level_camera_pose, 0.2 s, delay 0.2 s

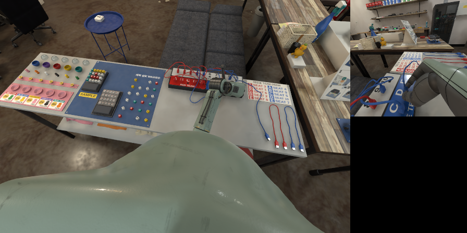R 360 696 576, 13 78 61, 97 2 -23, 3, tips 19 40 149, 22 69 150, 8 55 75, -13 51 68. Base. Camera 757, 0 88 47, 100 0 0
R590674394513578561597502477003t500500500i500500500m500500500r500500500 B500500500

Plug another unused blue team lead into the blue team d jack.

R590672394512575565598501481007t500497500i499503500
